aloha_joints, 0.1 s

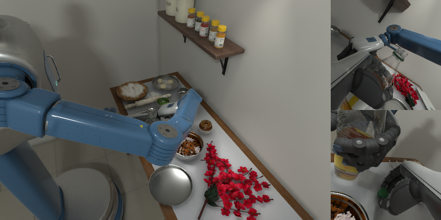R joints 69 30 -92 77 113 -73 -94, 660 -89 43, -1 0 -100, -67 74 0, 26, tips 22 44 176, 33 94 178, 9 89 177, -14 61 79, -31 59 72. L joints -11 0 -40 115 -18 -29 91, 548 -214 152, 33 -91 -26, -94 -34 -1, 27, tips 24 -45 171, 29 -100 175, 5 -88 175, -17 -100 172, -39 -119 155. Torso joints 453. Camera 297 -862 958, 31 67 -67, 91 -41 0
[-0.190, -0.003, -0.692, 2.011, -0.310, -0.505, 1.581, 0.20, 0.024, -0.045, 0.171, 0.029, -0.100, 0.175, 0.005, -0.088, 0.175, -0.017, -0.100, 0.172, -0.039, -0.119, 0.155, 1.205, 0.525, -1.607, 1.352, 1.974, -1.274, -1.633, 0.19, 0.022, 0.044, 0.176, 0.033, 0.094, 0.178, 0.009, 0.089, 0.177, -0.014, 0.061, 0.079, -0.031, 0.059, 0.072, 0.453]

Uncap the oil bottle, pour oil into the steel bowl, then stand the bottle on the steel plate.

[-0.190, -0.004, -0.692, 2.012, -0.305, -0.513, 1.583, 0.09, 0.029, -0.081, 0.158, 0.029, -0.082, 0.172, 0.006, -0.077, 0.172, -0.017, -0.094, 0.171, -0.039, -0.117, 0.155, 1.184, 0.523, -1.604, 1.339, 1.960, -1.256, -1.649, 0.08, 0.023, 0.064, 0.170, 0.032, 0.083, 0.175, 0.008, 0.081, 0.173, -0.014, 0.062, 0.079, -0.030, 0.059, 0.073, 0.453]
